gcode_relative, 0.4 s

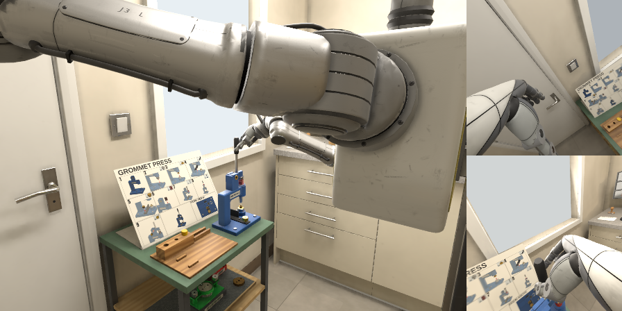R 658 -297 1099, 58 41 -71, 60 -80 3, 17, tips 15 28 134, 16 75 135, 7 46 74, -11 45 67. L 617 236 1448, 0 0 -100, -100 0 0, 104, tips 9 10 133, 25 -112 135, 6 -113 135, -11 -113 131. Camera -46 585 1342, 62 -75 -24, -77 -63 -1

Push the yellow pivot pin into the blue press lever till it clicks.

T1 G91 G1 X-7.7 Y-5.9 Z9.1 A0.0 B0.0 C0.0 S17.5
T1 M100 (middle) 0.0 0.8 2.5
T1 M100 (ring) 0.0 -0.4 1.9
